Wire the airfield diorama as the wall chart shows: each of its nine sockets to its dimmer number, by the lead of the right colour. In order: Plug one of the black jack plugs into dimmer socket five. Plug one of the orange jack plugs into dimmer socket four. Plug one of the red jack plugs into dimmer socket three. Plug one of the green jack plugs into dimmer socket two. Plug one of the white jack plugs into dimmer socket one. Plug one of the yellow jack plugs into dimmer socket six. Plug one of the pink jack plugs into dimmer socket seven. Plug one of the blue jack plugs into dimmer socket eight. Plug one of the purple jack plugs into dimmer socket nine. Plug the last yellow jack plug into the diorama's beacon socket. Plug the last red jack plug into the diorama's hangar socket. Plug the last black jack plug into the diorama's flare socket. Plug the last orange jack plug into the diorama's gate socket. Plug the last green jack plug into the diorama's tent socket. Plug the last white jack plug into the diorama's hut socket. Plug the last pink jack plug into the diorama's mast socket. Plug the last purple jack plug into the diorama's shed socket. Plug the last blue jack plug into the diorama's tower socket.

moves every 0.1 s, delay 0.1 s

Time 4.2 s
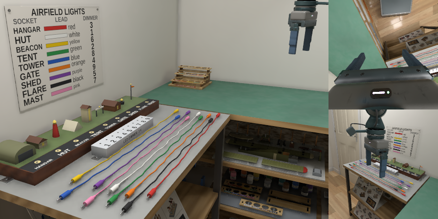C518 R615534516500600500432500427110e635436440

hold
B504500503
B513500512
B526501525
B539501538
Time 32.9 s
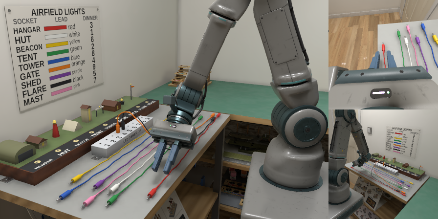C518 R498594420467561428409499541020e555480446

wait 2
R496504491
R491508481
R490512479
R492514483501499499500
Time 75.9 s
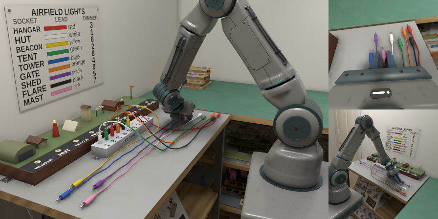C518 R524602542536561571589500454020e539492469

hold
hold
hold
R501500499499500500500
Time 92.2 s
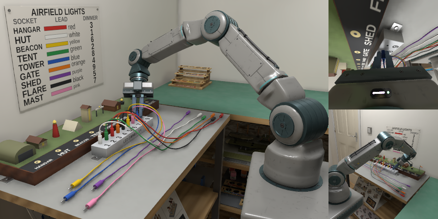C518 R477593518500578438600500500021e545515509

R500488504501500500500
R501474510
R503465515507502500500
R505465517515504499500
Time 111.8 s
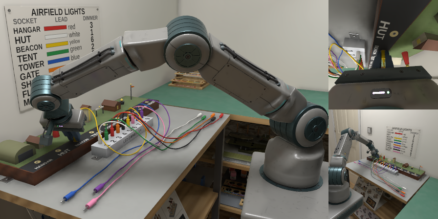C518 R434592468506577564400500509010e512517420

hold
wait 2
R500500501499500500510
R501500501
hold
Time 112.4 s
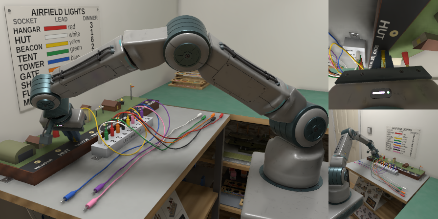C518 R434592468506578563400500509012e512517421

hold
R500499499
R500487495
R501472490
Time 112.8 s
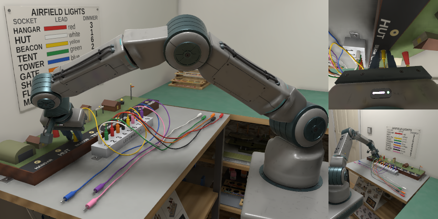C518 R434592468506578562400500509020e513516421

R509459491500499500500
R519455498500498498500
R532462509500491491500
R542473520500482482500
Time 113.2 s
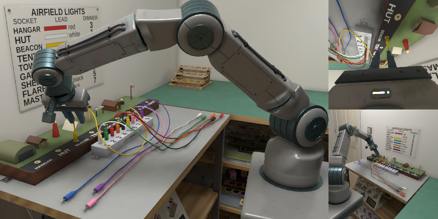C518 R439575466506578562400502506020e519508421

R547482526500477477500
R548485529499476475500
R548489530499476475500
R548491530498476475500
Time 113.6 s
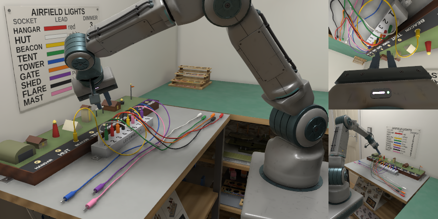C518 R459568477510576564410534474020e533494426

R548494530498476474500
R548497530498477474500
R548499531498477474500
R548500531497477474500
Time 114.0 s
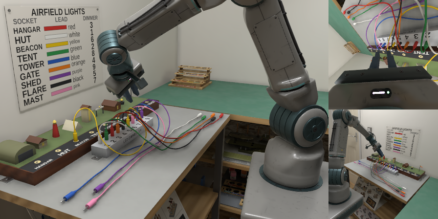C518 R479566490514573567442561446020e546485434

R549500531496477474500
R548500531496477474500
R548499531496478473500
R548500531496478473500
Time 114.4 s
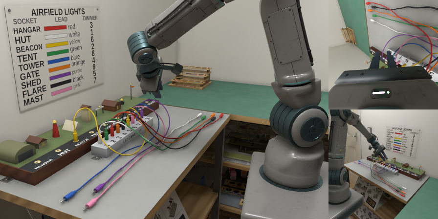C518 R499566503519570569489571430020e558479441

R548500531495478473500
R548500532495478473500
R547503532494478472500
R546507531494478472500
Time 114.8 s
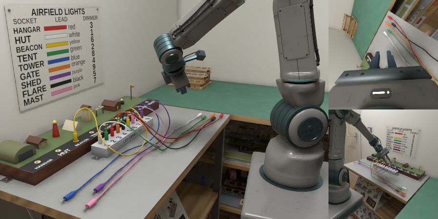C518 R519566517523567571539560430020e570476445

R544515529494478472500
R542523528493478472500
R538530526493479472500
R535535524493480472500
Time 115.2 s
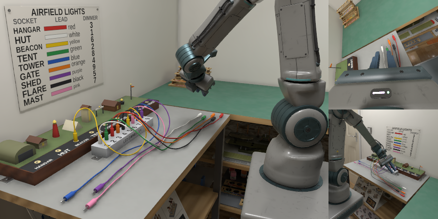C518 R538573529527563572578530445020e574475448

R532537521494484478500
R530535519495489485500
R526530516497494492500
R521525513
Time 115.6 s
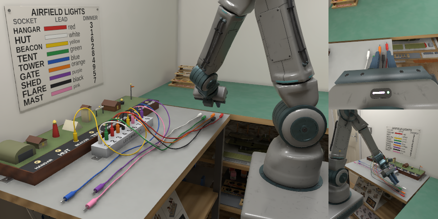C518 R551588538530561573592501462020e561479453

R513516508
hold
hold
hold
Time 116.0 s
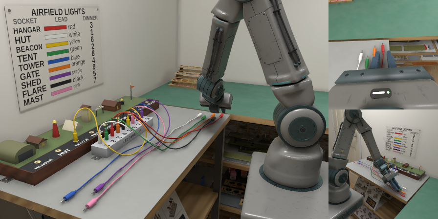C518 R556594541530561573593500463020e553482457

hold
R503504509500501500500e489505503
R507508518500502500500
R507512521500502500500
R506513517500502501500
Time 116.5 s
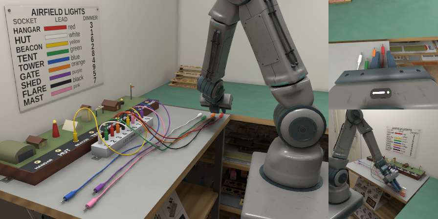C518 R557595544531561573592500461020e549484458

R504513511
R503512507
R501509503
R500505501
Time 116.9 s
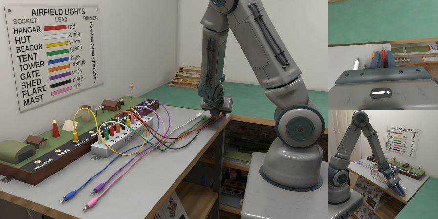C518 R559601550532561572591500460020e543488464

R500502500
hold
R500501500
hold
R500501500500500500480
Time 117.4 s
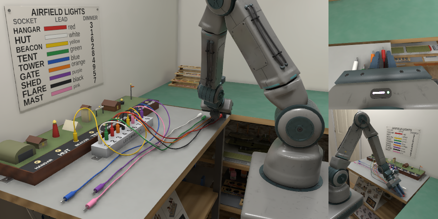C518 R559602550532561573592500460020e542489465

hold
R500501500
hold
R499498500
R495485497499501500500
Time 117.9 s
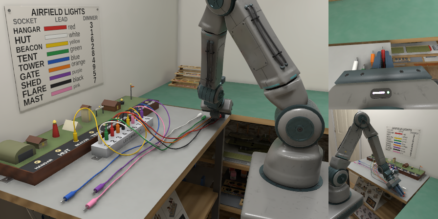C518 R559602550532561573592500460010e542489465

R490470494497501501500
R487458491494501503500
R485453490492502504500
R485451490491503504500
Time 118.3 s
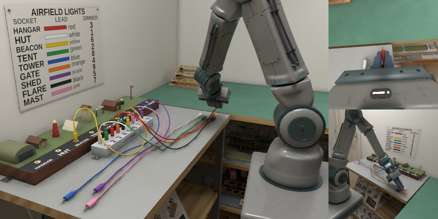C518 R555589547531566568591500458011e553482458

R483452488490503504500
R478456485489503505500
R472461481489502505500
R464472476490502505500
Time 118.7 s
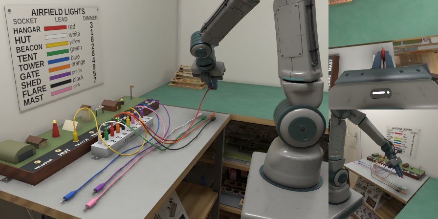C518 R546569541528577557589501455011e575475452

R458483471490503505500
R455492469489503505500
R453497468489503506500
R454498468489503506500
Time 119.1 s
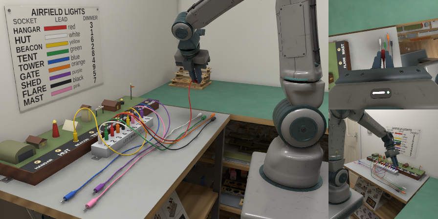C518 R529563529524587543587500451011e576475451

R454498467489503506500
R453498467489503506500
R453499468489503507500
R453499468489503507500
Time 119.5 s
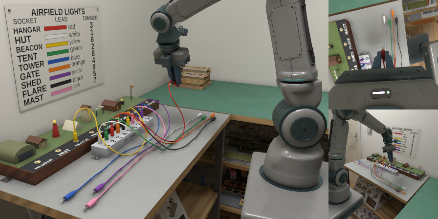C518 R509562515517594528585500448011e568476450

R454498468490503507500
R454498468490503507500
R453499467489503507500
R453499467489503507500
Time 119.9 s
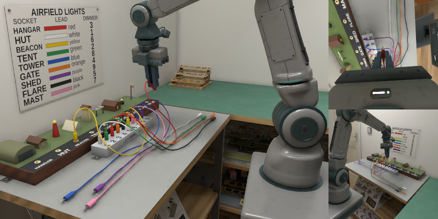C518 R490561501509599513583500444011e559479451

R453499468490503508500
R454498467490503508500
R453498467489503508500e477510498
R453499468489503508500
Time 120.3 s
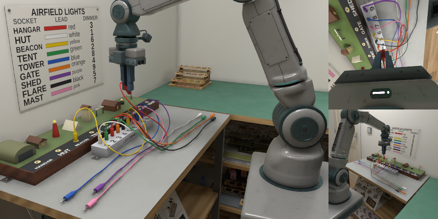C518 R470560487498600498580500441011e550483451

R453499468490503508500
R453499468490504508500
R453499467490504509500
R453500467490503509500
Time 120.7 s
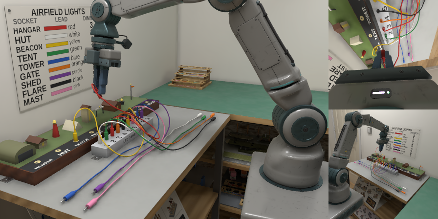C518 R450559473487598484578500437011e540488451

R454499468490503509500
R453500468490503509500
R455500466490504509500
R459502462490504509500
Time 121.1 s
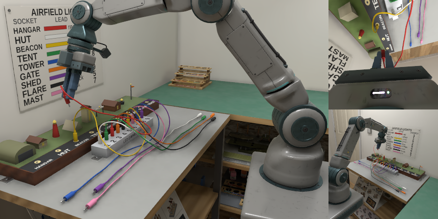C518 R431559459475592471575500434011e531494451

R464505459491503509500
R471513458491503510500e492507490
R479522460492503509500
R488535473494503507500
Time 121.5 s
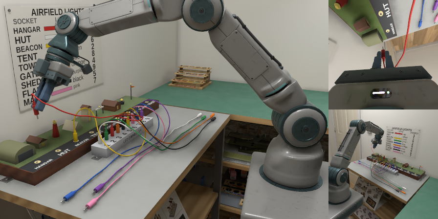C518 R417563442462583460572500431011e524499449

R495544487496502505500
R500545496497501503500
R504538498
R508527498
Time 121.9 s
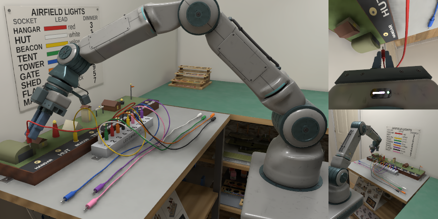C518 R415580436456578456571500429011e522502449

R510517496
R508508497
hold
hold
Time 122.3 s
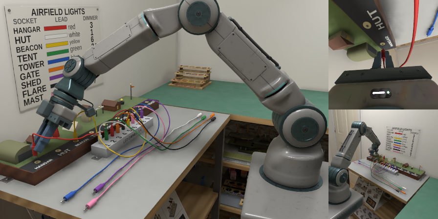C518 R418586434456578456571500429011e522502451

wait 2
R500501501
R500504501
R500505501501501500500
R500506500
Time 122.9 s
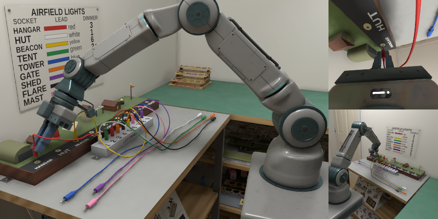C518 R418587435456579456571500429011e522502451

R501505500500500500500
R500506500
R500507501
R500508501
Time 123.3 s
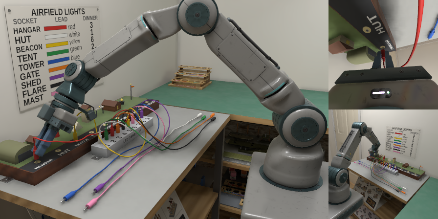C518 R418589435456578457570500429011e521502451

R500509501
R500508501
R500510500
R500512500
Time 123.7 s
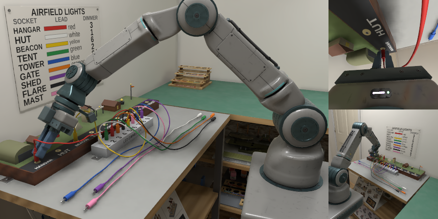C518 R418591435455578456570501429011e521503452

R500514500
R500514500
R499501500501500499500
hold
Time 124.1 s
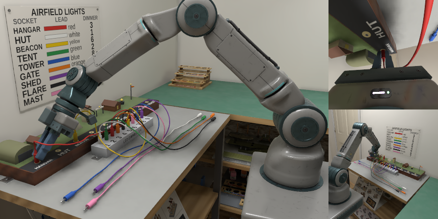C518 R418592435455577456570501429011e520504452

R500501501
hold
hold
hold
R500501501501500499510
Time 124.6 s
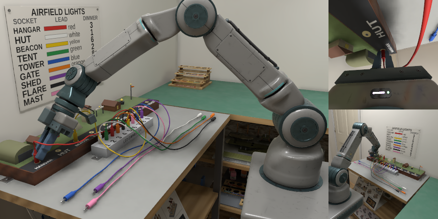C518 R418592435455578456571501429011e520503452

hold
hold
hold
R501495500
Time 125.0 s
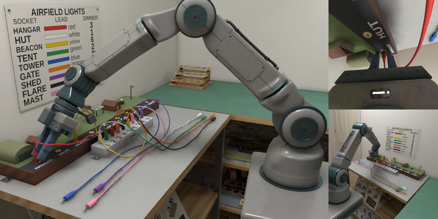C518 R418592435456579457570501429021e520504452

R505482505
R512469511501500499500
R520461517504499496500
R527462521507498492500
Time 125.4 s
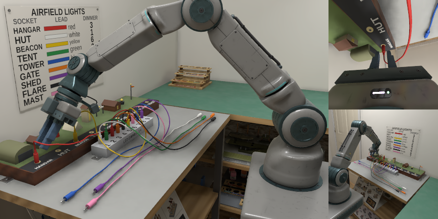C518 R421583438457580458571501429021e524500451

R533468526510497490500
R539475531511497490500
R543482533511496489500
R545486533512496489500
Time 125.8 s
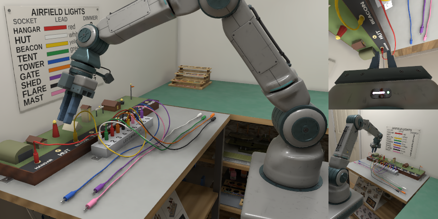C518 R436571449469590468573501432021e534492449

R545490534512497489500
R546492534512497489500
R547494535512496489500
R547496535513496489500
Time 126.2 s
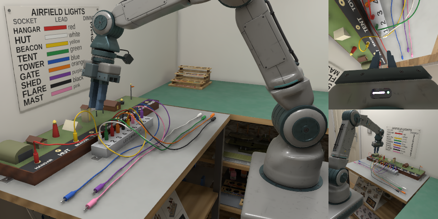C518 R455566464485597483577501436021e543486449

R548499535513496489500e518491495
R547501535513497489500
R547501535513497490500
R547501536513496490500
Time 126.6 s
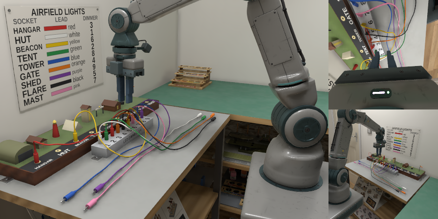C518 R474566478499600501580501439021e552482447

R547501535513496490500
R547501535514497490500
R547500535514497490500
R547501535514496490500
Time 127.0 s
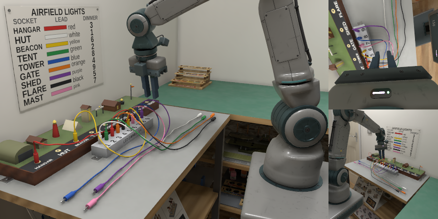C518 R494566493512597520582501443021e560478447

R547502535514496491500
R547503534514496491500
R546507534514497491500
R543513533514497491500
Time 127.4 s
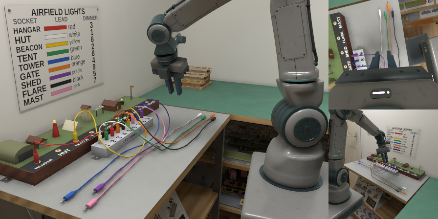C518 R513567507522589539585501448021e569476448

R541521531514497492500
R538528528513496492500
R535533526513496492500
R533535524514497492500
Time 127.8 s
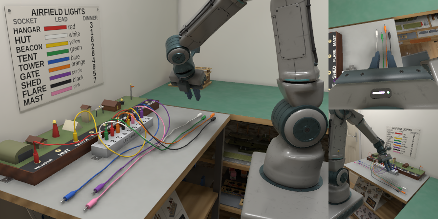C518 R530577520530577556588501452021e570476449

R530534522513497493500
R527531519511497494500e461513501
R523526516508498496500e464513501
R517520512505499498500
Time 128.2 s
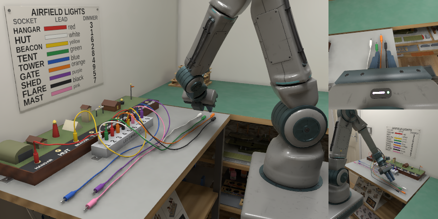C518 R542590529534563569590500456021e556480450

R510511506502499499500
hold
hold
hold
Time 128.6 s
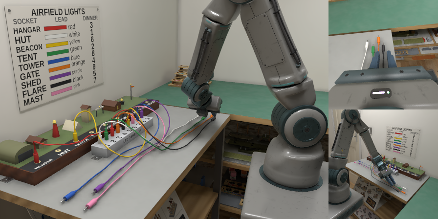C518 R545594531534561572590500457021e549483450

hold
R504504510500502500500
R508508519500503500500
R509512521500504500500
R508513516500503500500
